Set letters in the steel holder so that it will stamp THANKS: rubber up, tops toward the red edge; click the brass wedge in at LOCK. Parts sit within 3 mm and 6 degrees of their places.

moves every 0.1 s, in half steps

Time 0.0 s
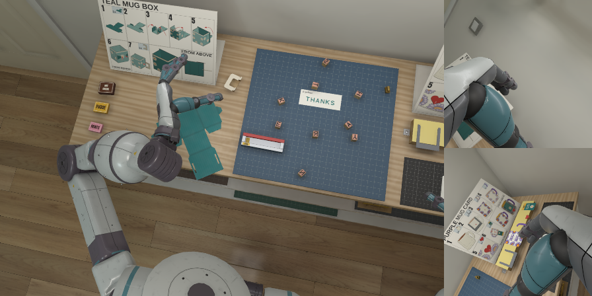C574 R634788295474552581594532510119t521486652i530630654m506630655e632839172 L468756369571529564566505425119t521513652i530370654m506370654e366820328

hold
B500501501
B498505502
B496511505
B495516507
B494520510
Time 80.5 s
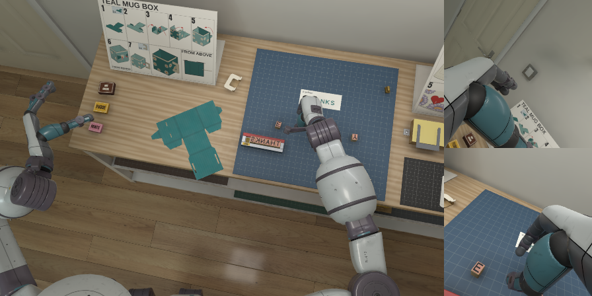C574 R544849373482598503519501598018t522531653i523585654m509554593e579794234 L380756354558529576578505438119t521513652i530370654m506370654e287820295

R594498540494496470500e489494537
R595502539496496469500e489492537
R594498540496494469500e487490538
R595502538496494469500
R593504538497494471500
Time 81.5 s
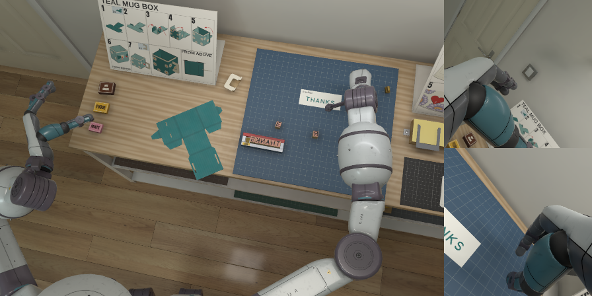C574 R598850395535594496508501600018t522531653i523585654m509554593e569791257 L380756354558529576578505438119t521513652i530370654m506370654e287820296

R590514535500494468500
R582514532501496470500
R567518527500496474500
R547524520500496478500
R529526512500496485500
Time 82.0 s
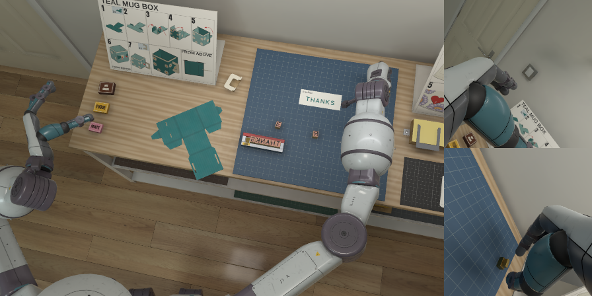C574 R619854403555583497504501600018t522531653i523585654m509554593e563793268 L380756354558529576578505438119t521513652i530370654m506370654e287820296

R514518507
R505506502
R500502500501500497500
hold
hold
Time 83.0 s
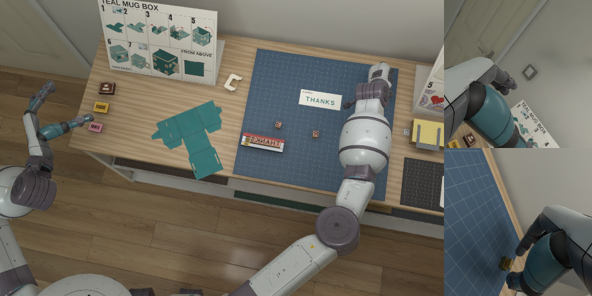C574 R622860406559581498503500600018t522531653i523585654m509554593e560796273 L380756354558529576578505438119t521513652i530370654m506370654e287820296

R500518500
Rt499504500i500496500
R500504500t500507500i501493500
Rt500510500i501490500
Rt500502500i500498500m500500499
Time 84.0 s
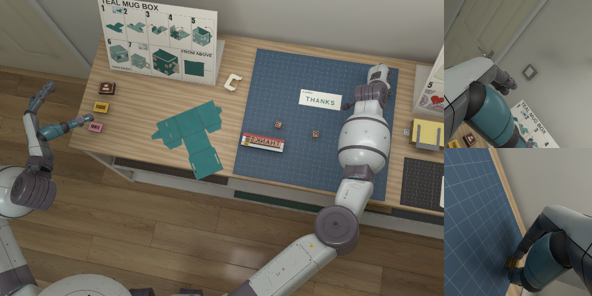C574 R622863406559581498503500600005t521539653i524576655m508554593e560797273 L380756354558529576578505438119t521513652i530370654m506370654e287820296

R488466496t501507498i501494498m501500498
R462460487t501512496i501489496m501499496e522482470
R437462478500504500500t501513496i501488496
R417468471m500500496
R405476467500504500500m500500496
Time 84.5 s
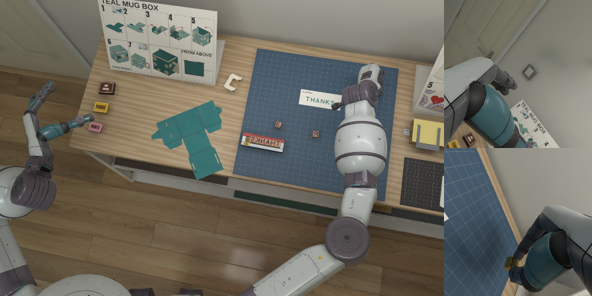C574 R610853401559581498504500600002t521541652i524574654m509554589e566792264 L380756354558529576578505438119t521513652i530370654m506370654e287820295

R402484466499506503500m500500496
R402488466499506503500m500500496
R400492467498504501500e513496478
R400494467498504501500m500500496e509500484
R400496467498506501500e503496492
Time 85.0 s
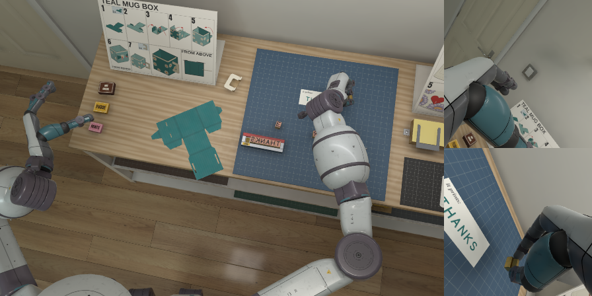C574 R583850391559581496508499600002t521541652i524574654m509554583e570789255 L380756354558529576578505438119t521513652i530370654m506370654e287820295

R400494467498506501500m500500497e501494497
R399496467498506501500m500501498
R398498465
R398500465496504501500
R400500467496506501500
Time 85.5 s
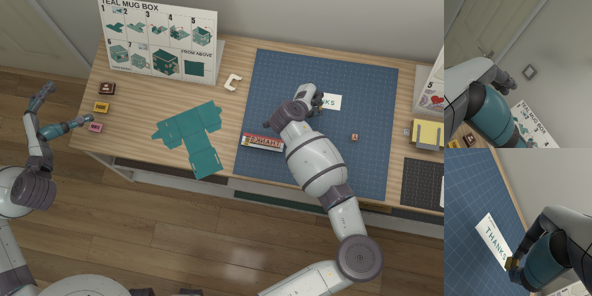C574 R556849381559581494512499599003t521541652i524574654m509555579e570787254 L380756354558529576578505438119t521513652i530370654m506370654e287820295

R400498467498506501500e487492522
R400500465498506501500e486496525
R398502465e482494531
R399502467498504501500e476488538
R399504467498506501500e475490540
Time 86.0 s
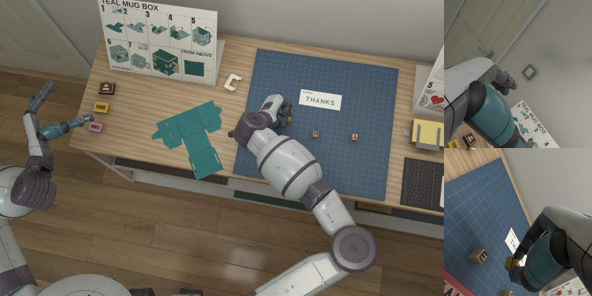C574 R529849371558581491516499599003t521541652i524574654m509555579e566785261 L380756354558529576578505438119t521513652i530370654m506370654e287820296

R398504465498506501500
R400506467497506499500
R405506467497506499500
R413508470e467496546
R426510476498504501500
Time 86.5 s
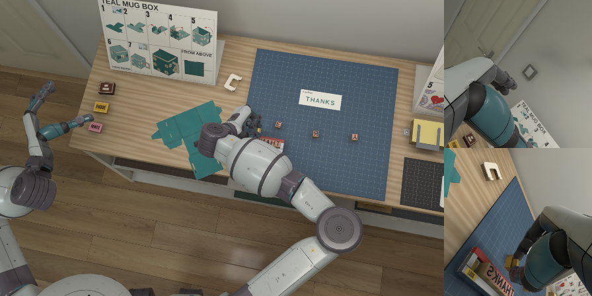C574 R504850362558581489521499598003t521541652i524574654m509555579e558782273 L380756354558529576578505438119t521513652i530370654m506370654e287820296

R445516481
R462518487
R483512494498502501500
hold
hold
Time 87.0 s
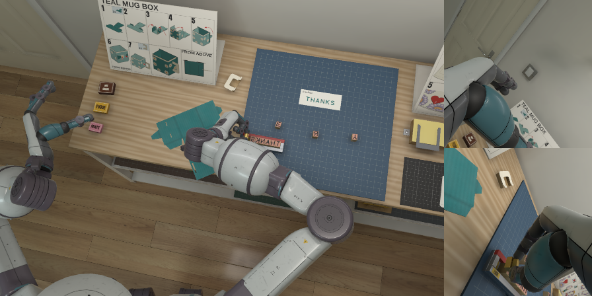C574 R495853359557581487523500597003t521541652i524574654m509555579e553782278 L380756354558529576578505438119t521513652i530370654m506370654e287820296

R502510499502504499500
R504520499504506499500
R506522498504504499500
R504518499
R502514499
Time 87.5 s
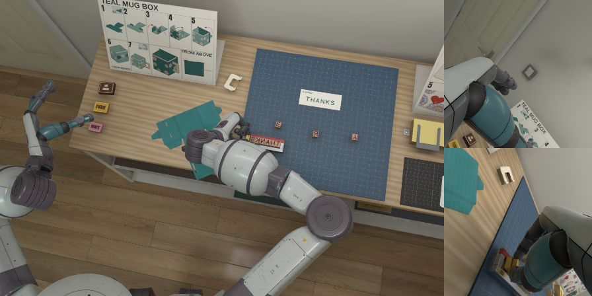C574 R496857358557581487526498597003t521541652i524574654m509555579e553784279 L380756354558529576578505438119t521513652i530370654m506370654e287820296

R500510500
R500508500
R500506500
R500504500
hold
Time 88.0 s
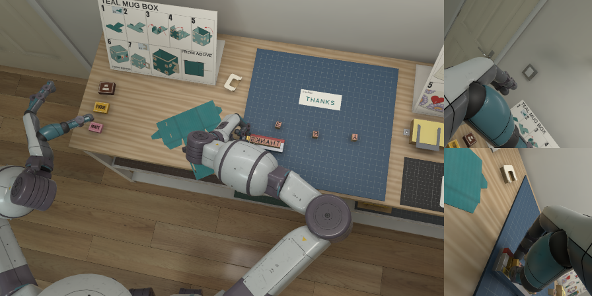C574 R496859358557581487526498597003t521541652i524574654m509555579e553785279 L380756354558529576578505438119t521513652i530370654m506370654e287820296

hold
hold
Rt501506499i501494499
Rt500499500i500499500
Ri500501500
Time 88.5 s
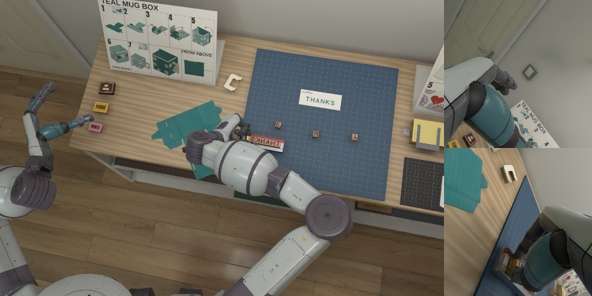C574 R496859358557581487526498597004t521541653i524575655m509555579e553785279 L380756354558529576578505438119t521513652i530370654m506370654e287820296

hold
Rt500500499i500501500
Rt500499500i500501500
Rt500497500i499502500
hold
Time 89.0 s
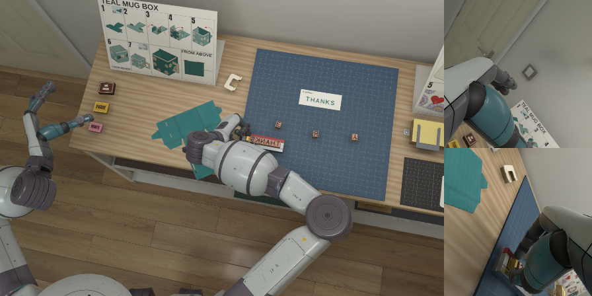C574 R496859358557581487526498597007t521539652i524577655m509555579e553785279 L380756354558529576578505438119t521513652i530370654m506370654e287820296

Ri500502500m500500501
Ri500502500m500500502
R500494500t501499501i500502500m500499509
R498484501t501498501m500499506
R497478497i500501500
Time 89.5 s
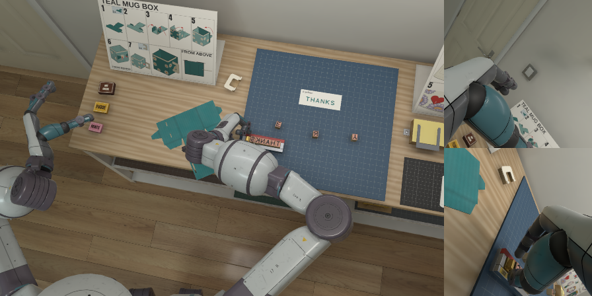C574 R496857358557581487526498597011t521535653i523580655m509554586e553784279 L380756354558529576578505438119t521513652i530370654m506370654e287820296

R496480489m500500503
R496488480e506502493
R495494476
R496502480m499500503
R497508486
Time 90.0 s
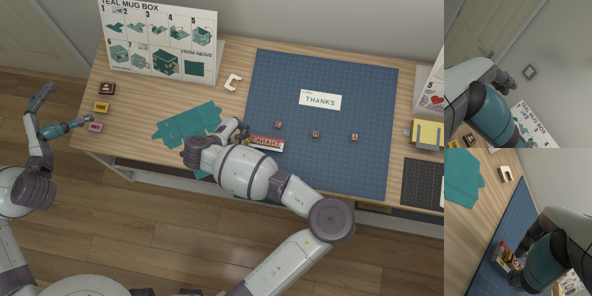C574 R495855353557581487525497597012t521535653i523581655m509554590e554783278 L380756354558529576578505438119t521513652i530370654m506370654e287820295

R498512494m500500503
R499514498m500501502
R500516500
R500518500
R502520499
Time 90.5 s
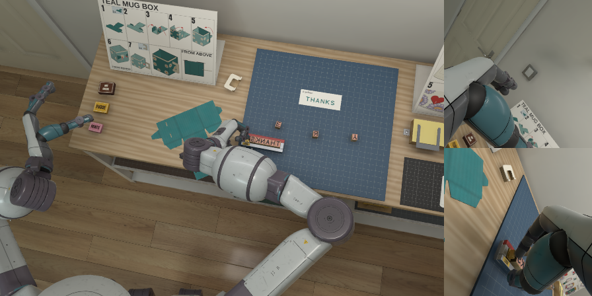C574 R494857353558581488526496597012t521535653i523581654m508554593e554784278 L380756353558529576578505438119t521513652i530370654m506370654e287820295

hold
Ri500500501
hold
hold
R503500501i500501500
R504482500t500499500
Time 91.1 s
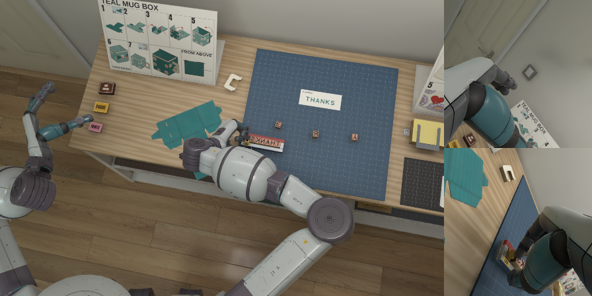C574 R494856353558581488525497597012t521535653i523581655m508555593e554784278 L380756354558529576578505438119t521513652i530370654m506370654e287820295

R507456497t500496500i499505500e509488486
R509436486t500492500i499508500
R523432465t500490500i499510500
R538436448t500489500i499510500
R549444439t500489500i499511500
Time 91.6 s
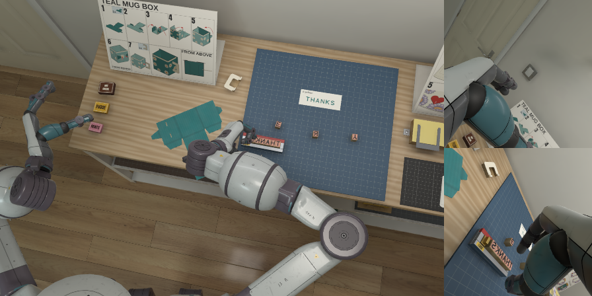C574 R501840344557581487525497597030t521523653i522593655m508555593e560779268 L380756354558529576578505438119t521513652i530370654m506370654e287820295

R552450436
R547456440e541506430
R539458448e532508440
R531464460e524504452
R523470471e516504465
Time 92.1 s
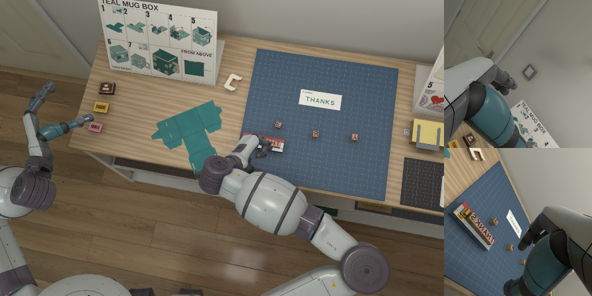C574 R512829331557581488525497597039t521517653i521599655m508555593e571780250 L380756354558529576578505438119t521513652i530370654m506370654e287820295

R513482484
hold
hold
hold
hold
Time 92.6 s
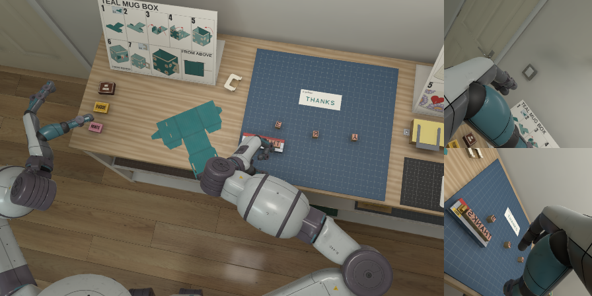C574 R513827329558581487525498597039t521517653i521599655m508555593e572780247 L380756354558529576578505438119t521513652i530370654m506370654e287820295

hold
hold
hold
hold
hold
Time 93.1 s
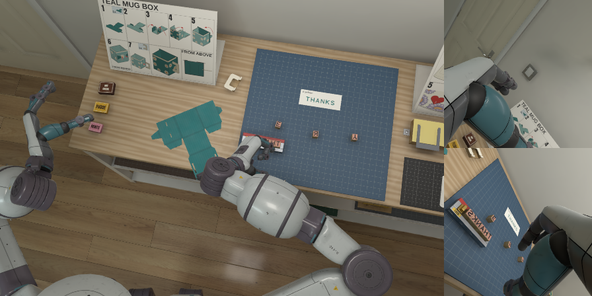C574 R513827329558581487526498597039t521517653i521599655m508555593e572780248 L380756354558529576578505438119t521513652i530370654m506370654e287820295

hold
hold
hold
hold
hold
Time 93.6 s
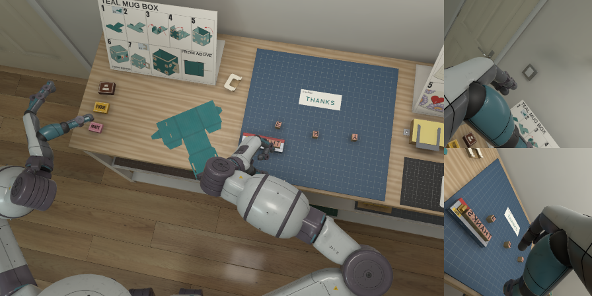C574 R513827329558581487526498597039t521517653i521599655m508555593e572780248 L380756354558529576578505438119t521513652i530370654m506370654e287820295

done
